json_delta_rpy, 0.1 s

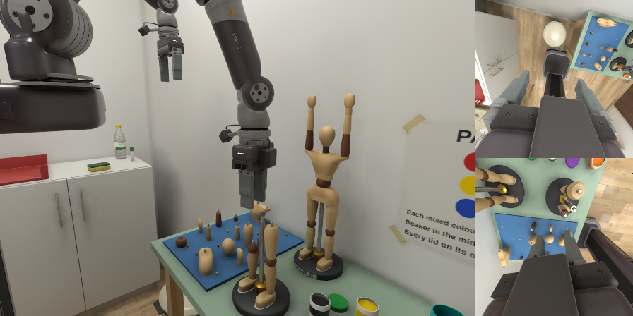R 372 -362 196, -1 -1 -100, -95 -30 2, 40. L 401 104 490, 0 0 -100, 0 -100 0, 94. Base. Camera 24 -757 400, 60 77 -21, 79 -61 0

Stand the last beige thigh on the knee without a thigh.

{"right": {"position": {"x": 9.1, "y": 16.5, "z": -11.6}}}
